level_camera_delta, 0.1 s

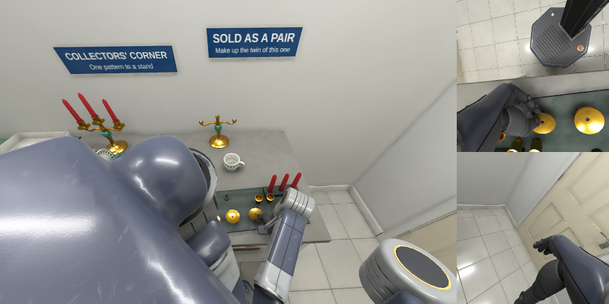R 494 472 -150, 0 100 0, 82 0 57, 96, tips 15 -12 123, 21 106 124, 4 106 125, -13 107 122, -28 104 102. L 121 628 252, -41 68 60, -38 -73 57, 0, tips 15 -40 124, 24 -53 125, 6 -53 125, -10 -40 61, -21 -40 55. Base. Head 55 46. Camera 664, 0 72 69, 100 0 0

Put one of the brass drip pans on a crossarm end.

R500500500500500500500 L501491500512500508501t501491497i499504498m500505498r500499497l500500499 B500500500
